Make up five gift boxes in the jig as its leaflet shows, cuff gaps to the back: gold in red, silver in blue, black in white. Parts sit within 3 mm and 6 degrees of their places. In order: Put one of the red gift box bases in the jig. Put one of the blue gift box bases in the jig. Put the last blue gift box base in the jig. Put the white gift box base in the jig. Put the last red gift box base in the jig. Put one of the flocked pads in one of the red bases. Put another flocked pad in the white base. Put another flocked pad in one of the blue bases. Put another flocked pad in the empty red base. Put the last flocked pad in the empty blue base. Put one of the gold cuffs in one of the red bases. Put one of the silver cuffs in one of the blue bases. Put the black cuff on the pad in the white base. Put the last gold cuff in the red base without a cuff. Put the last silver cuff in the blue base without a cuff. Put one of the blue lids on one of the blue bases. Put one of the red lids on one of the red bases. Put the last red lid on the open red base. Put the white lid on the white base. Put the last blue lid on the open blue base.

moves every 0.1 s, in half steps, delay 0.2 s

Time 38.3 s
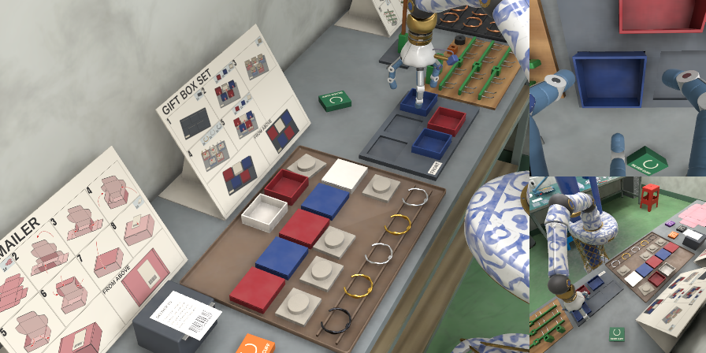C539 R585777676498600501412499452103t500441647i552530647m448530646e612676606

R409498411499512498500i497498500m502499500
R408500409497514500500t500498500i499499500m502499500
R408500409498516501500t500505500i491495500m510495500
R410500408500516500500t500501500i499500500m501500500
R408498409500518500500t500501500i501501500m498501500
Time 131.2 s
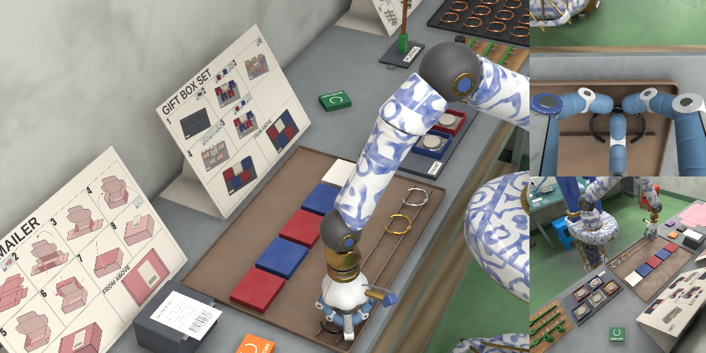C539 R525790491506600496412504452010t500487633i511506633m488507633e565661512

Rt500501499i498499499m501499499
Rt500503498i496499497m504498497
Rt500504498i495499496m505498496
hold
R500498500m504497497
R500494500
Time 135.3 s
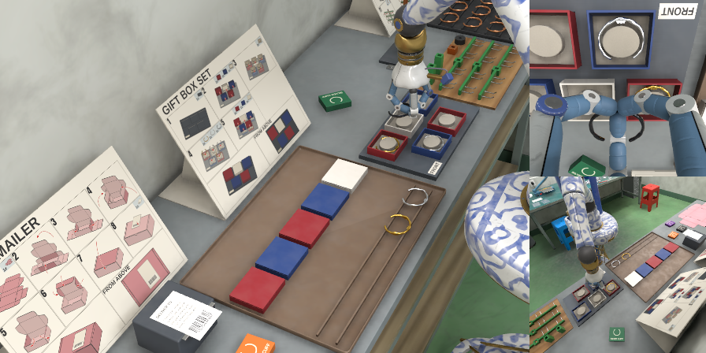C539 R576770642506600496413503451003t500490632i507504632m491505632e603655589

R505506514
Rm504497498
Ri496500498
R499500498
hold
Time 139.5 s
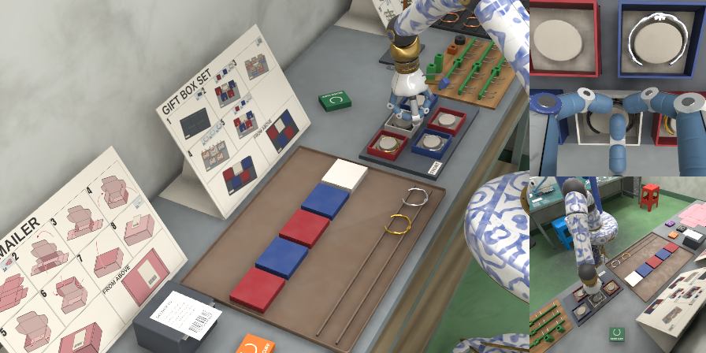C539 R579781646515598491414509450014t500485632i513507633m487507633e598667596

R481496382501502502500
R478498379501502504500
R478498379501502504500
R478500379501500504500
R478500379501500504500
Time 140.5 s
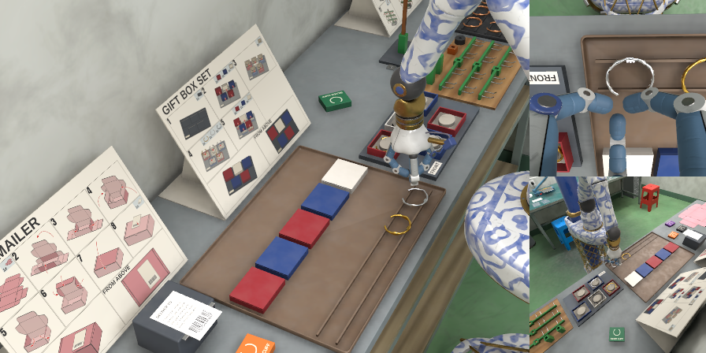C539 R569779588509600496412505452014t500485632i513507633m487507633e592643566

R479520390500500503500
R485530414
R491536449
R496530478
hold
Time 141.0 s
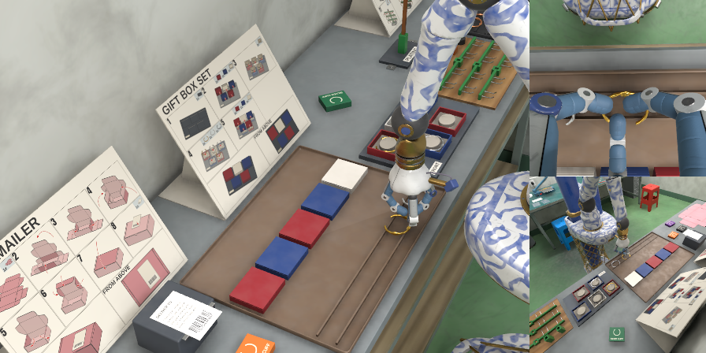C539 R564783558506600497412504453014t500485632i513507633m487507633e585642552

R500502500
hold
hold
hold
hold
hold
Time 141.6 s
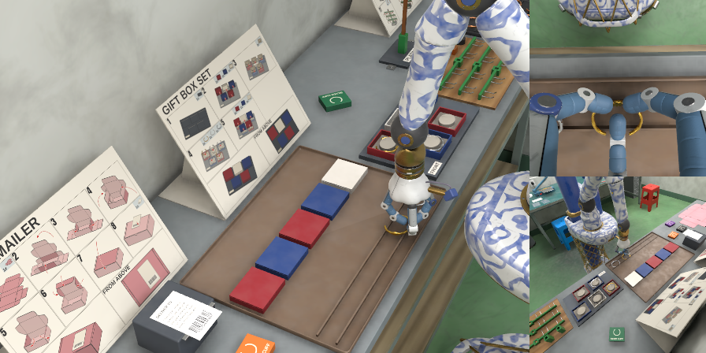C539 R564786557506600496412503453014t500485632i513507633m487507633e581645552

hold
R500506503
R500514503
R497520502
R498518501
R500510500
hold
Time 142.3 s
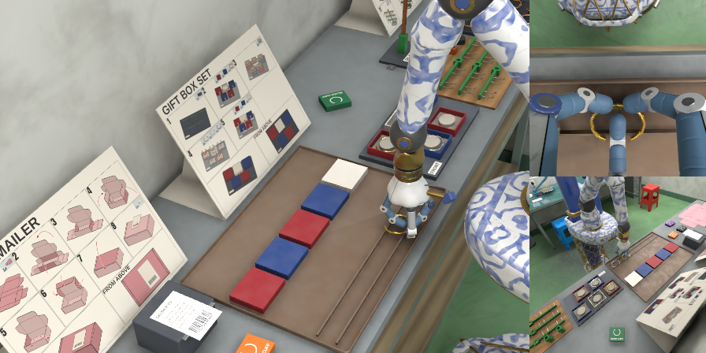C539 R563789557506600496412503453014t500485632i513507633m487507633e579647553

hold
Rt500503500i497499500m503499500
Rt500505500i495497500m504498500
Rt500505500m504497500
Rt500505500i495497500m504497500
Rt500500499i499499499m501499499
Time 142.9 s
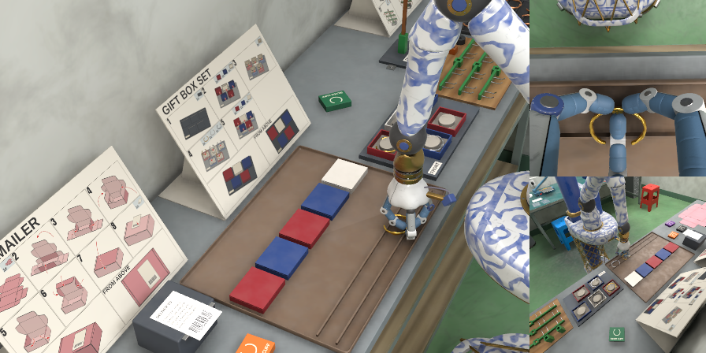C539 R563790557506600496412503453009t500488632i511506633m489507633e578648553

Rt500502498i496499497m504498497
Rt500504496i494498495m507496494
Rt500503498i496499497m505497496
Rt500503498
R498496501
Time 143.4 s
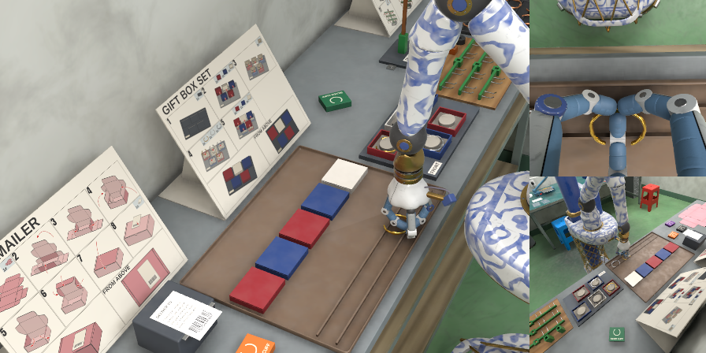C539 R563790557506600496412503453005t500490632i509504632m490506633e578648553

R498490501
R500476500i497500498
R502462499e527472479
R502446499
R501436502
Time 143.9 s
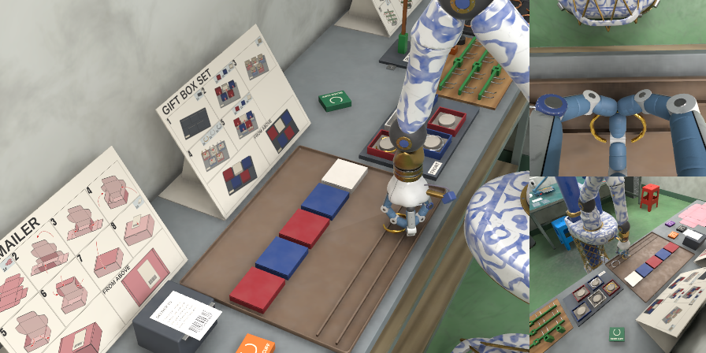C539 R563788557506600496412503453003t500491632i508504632m491505632e580646553

R510436520m503497498
R521442544i496501498
R533460570
R542478589
R547492598
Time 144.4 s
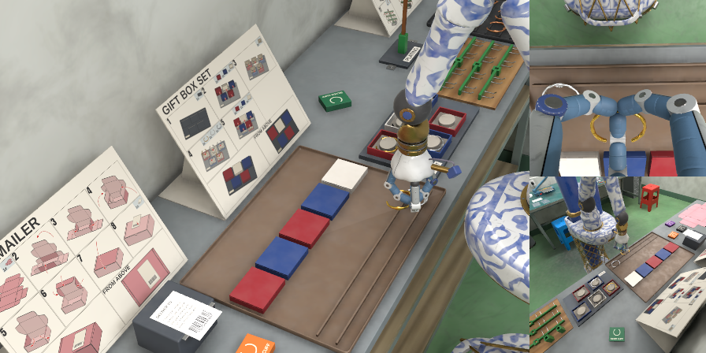C539 R565772562506600496412503453003t500491632i508504632m491505632e594636549

R548498599500498500500
R548500599
R548500599
R548500599
R546500601502498499500
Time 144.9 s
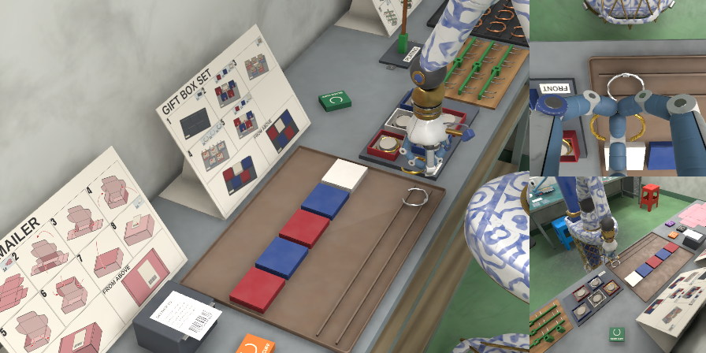C539 R577770587505600496412502452003t500491632i508504632m491505632e602636560

R546498601
R548498599
R549500601
R549500601502500499500
R548500599
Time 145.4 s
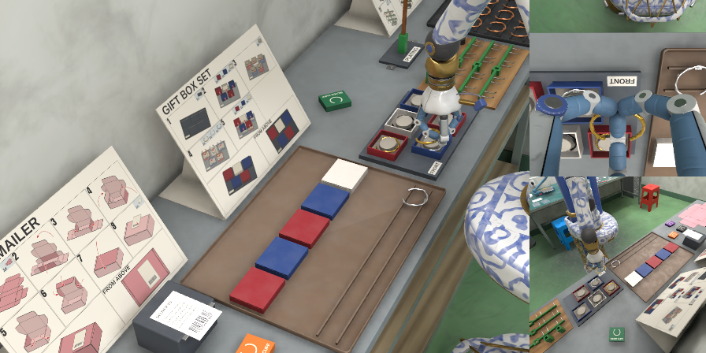C539 R588769611505600496413502451003t500491632i508504632m491505632e608640574

R547500598
R544502595
R542506589
R531512567
R519514541
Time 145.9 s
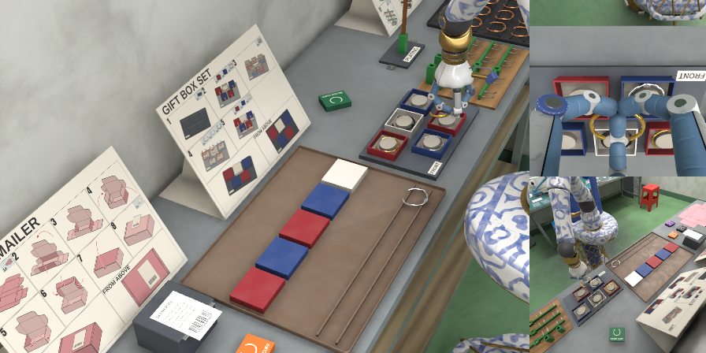C539 R602770639506600495413503451003t500491632i508504632m491505632e614648587

R507510520
hold
hold
hold
R499500498502500499500
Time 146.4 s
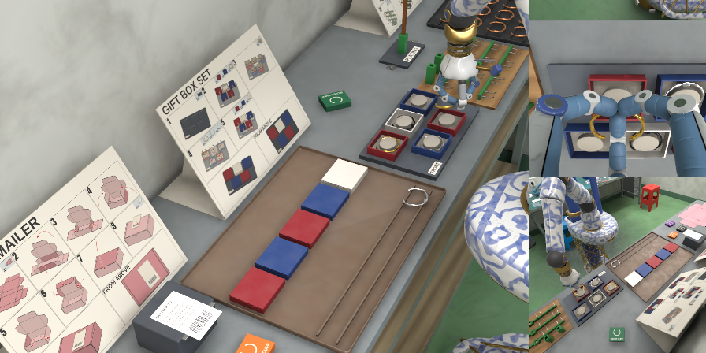C539 R606772650505600496413503451003t500491632i508504632m491505632e616654593

hold
R500506500499498496500
R503514500496498491500
R503526500493498488500
R500532500492500489500e471532517
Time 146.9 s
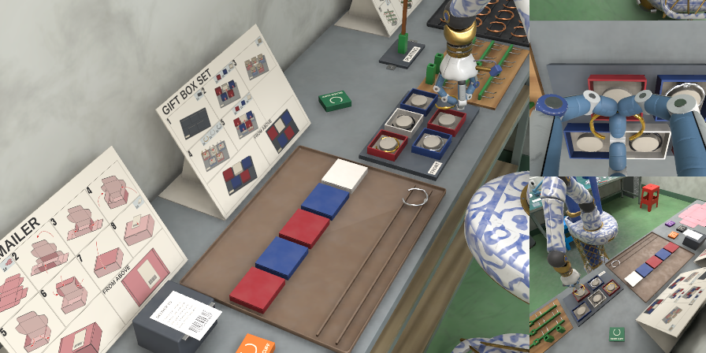C539 R606773650507600496413504451003t500491632i508504632m491505632e615654593

R500532500494500492500
R499528498498498494500i497501499m504496497
R500522500
R500518500
R500514500
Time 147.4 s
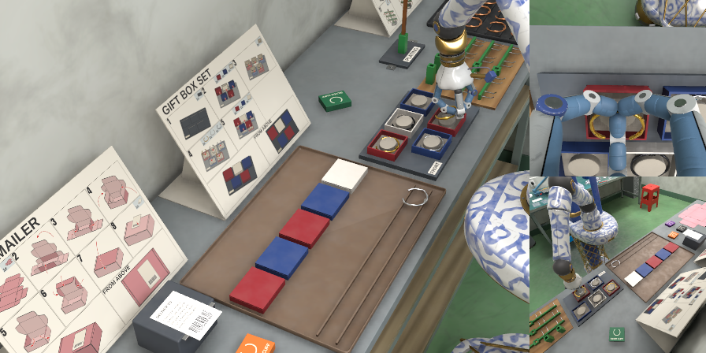C539 R607780649515598491414509449003t500491632i508504632m491505632e609661597

R502510499
R502506499
R500504500
R500502500
hold
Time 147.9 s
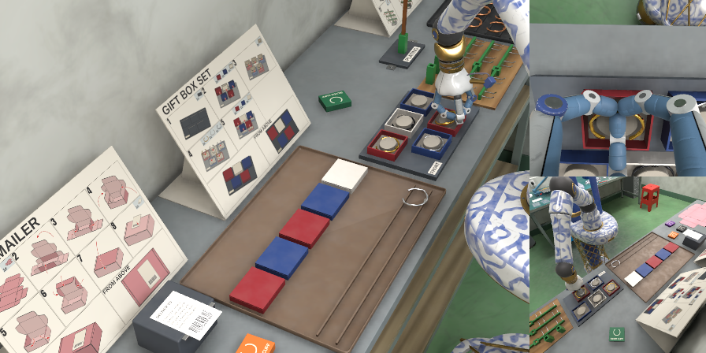C539 R607784649516598491414509449003t500491632i508504632m491505632e609663598

hold
R500500500t500501499i499501500m502498499
Rt500501500i499500500m501500500
Rt500499500i501501500m499500500
Rt500498500i502501500m498501500
Rt500497500i503502500m498501500
